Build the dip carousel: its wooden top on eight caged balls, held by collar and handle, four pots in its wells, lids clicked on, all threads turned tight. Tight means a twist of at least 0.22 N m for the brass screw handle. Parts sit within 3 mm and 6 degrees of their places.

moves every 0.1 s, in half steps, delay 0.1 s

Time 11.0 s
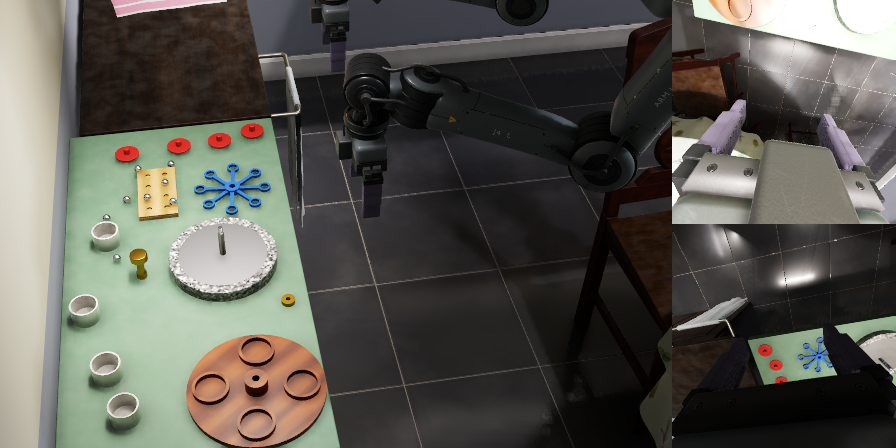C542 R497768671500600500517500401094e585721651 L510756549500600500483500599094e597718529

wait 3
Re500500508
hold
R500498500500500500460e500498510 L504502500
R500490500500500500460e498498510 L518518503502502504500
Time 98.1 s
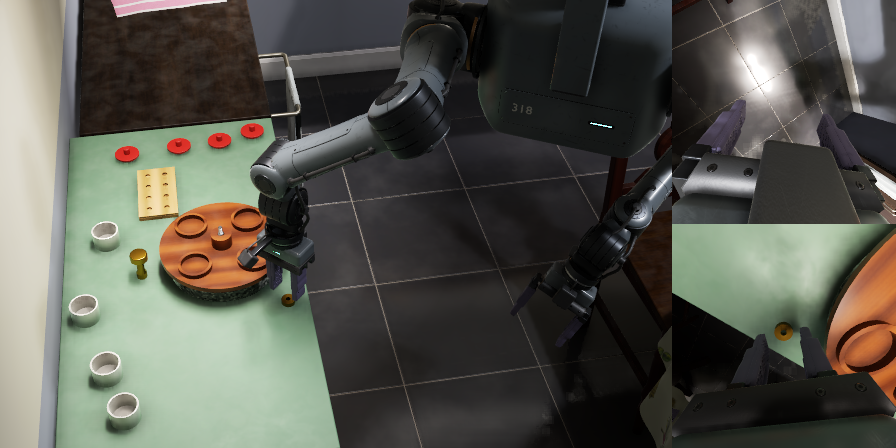C542 R476825559500600500417500556041e524706531 L596852561455589488419465546094e682776628

R502534500
R500530500
R500516502
hold
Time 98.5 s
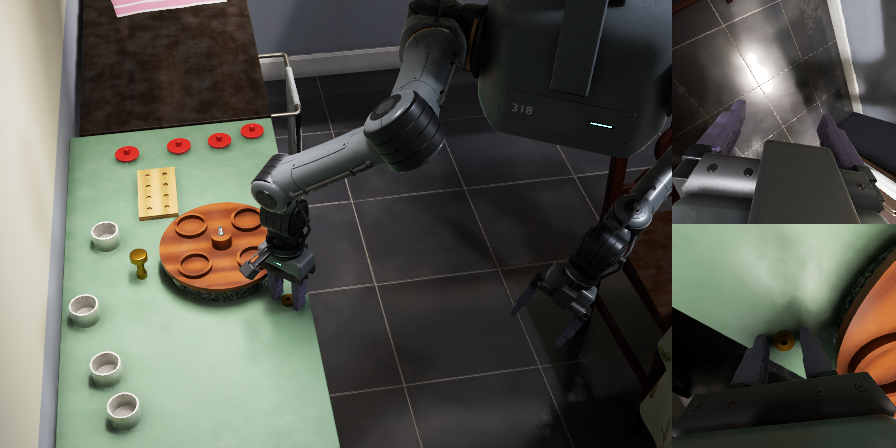C542 R476831559500600500417500556041e523710531 L596852561455589488419465546094e682776628

R500500500
R500500498500500500478
hold
hold
hold
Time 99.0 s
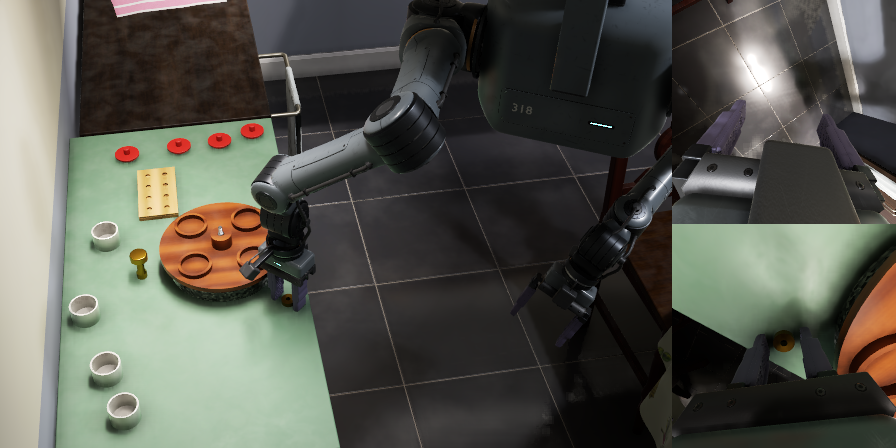C542 R476831559500600500417500556041e523711531 L596852561455589488419465546094e682776628

hold
hold
R500498500
R500482500
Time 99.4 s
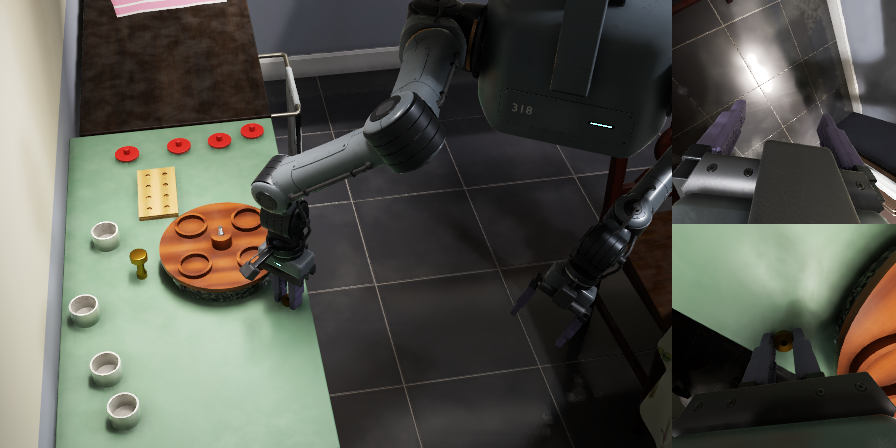C542 R476831559500600500417500556025e523710531 L596852561455589488419465546094e682776628

R500464500
R498442502e510452505
R493426505e505440511
R476424520
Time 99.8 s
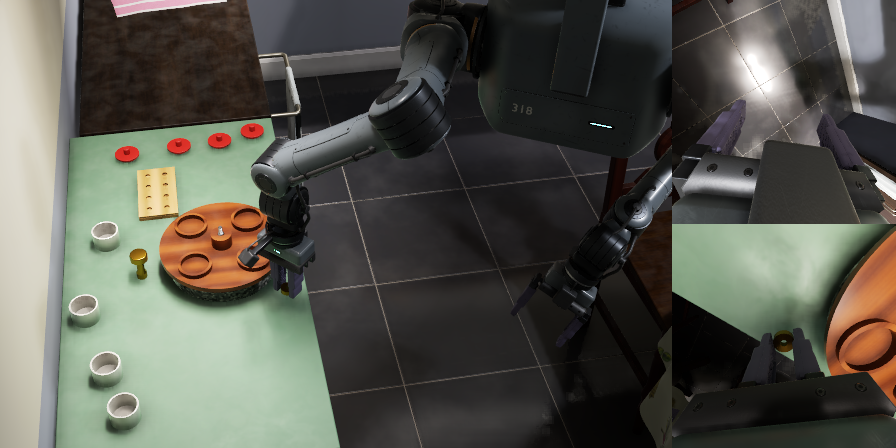C542 R475818559500600500417500556025e525701532 L596852561455589488419465546094e682777628

R456434536
R441452548
R432468555
R429478559
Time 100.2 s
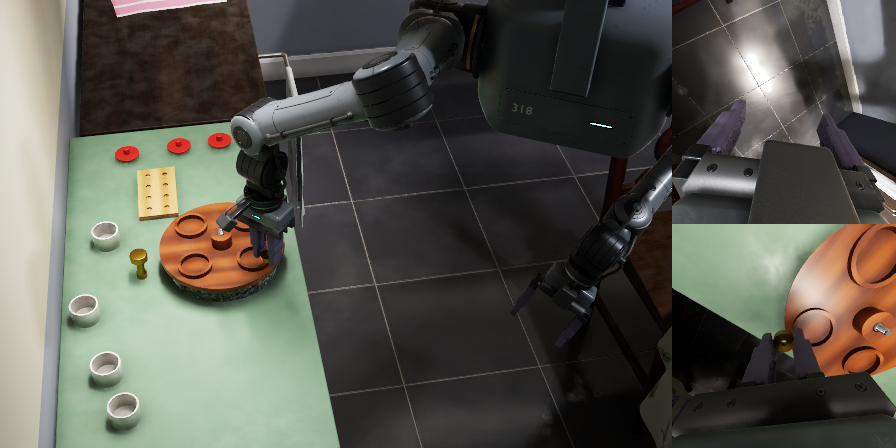C542 R465808567500600500417500556025e518695535 L596852561455589488419465546094e682776628

R429484559
R432488557e428498537
R436490552
R450494539
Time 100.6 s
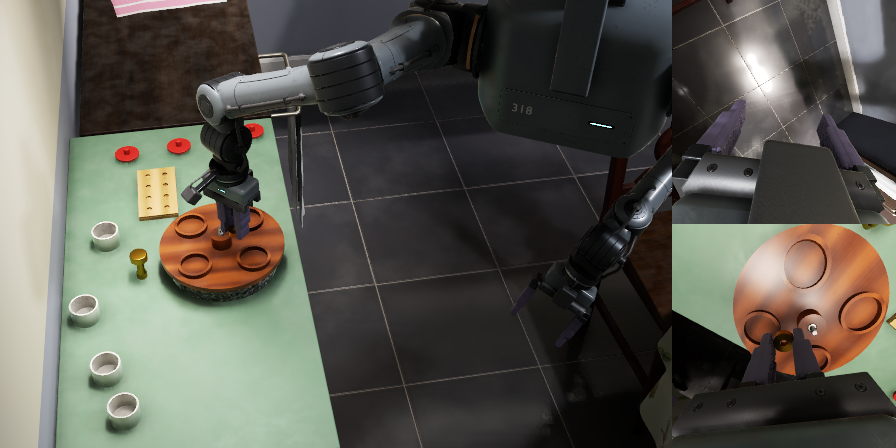C542 R450804580500600500417500556025e502695542 L596851561455588488419465546094e682776628

R469502525
R487504513
R496502504
hold
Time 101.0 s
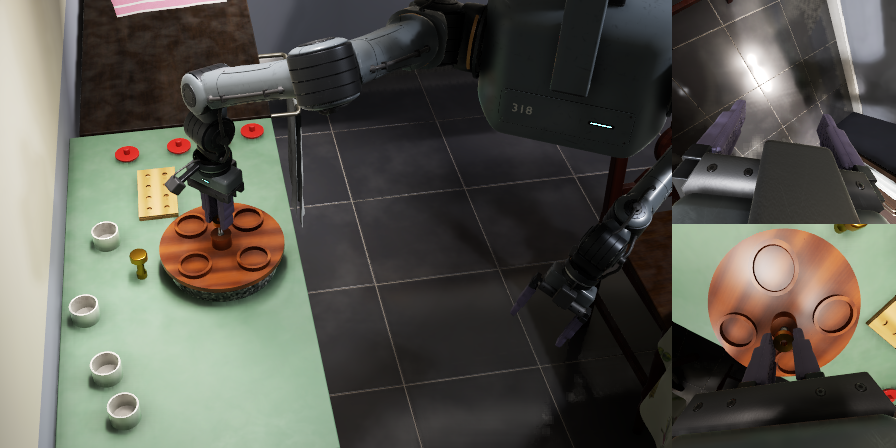C542 R444804585500600500417500556025e494696547 L596852561455589488419465546094e682776628

hold
R500512500
R500524500
R502524500
R500520500
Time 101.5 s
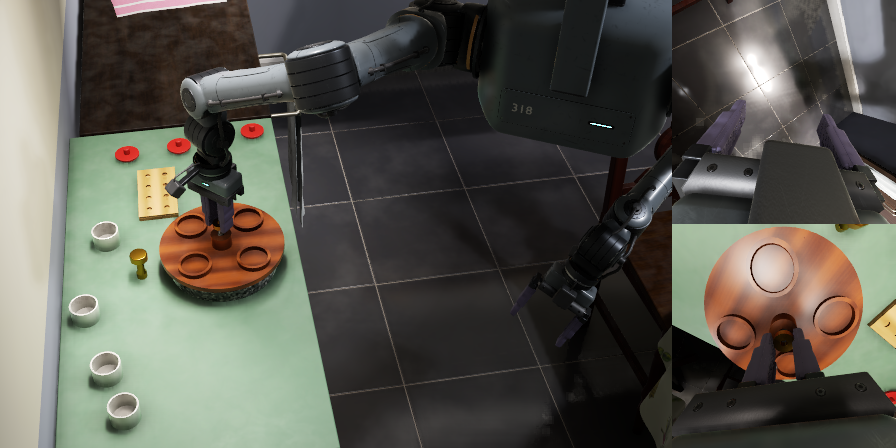C542 R444807585500600500417500556025e493698547 L596852561455589488419465546094e682776628

R500516500
R500512500500500500510
hold
hold
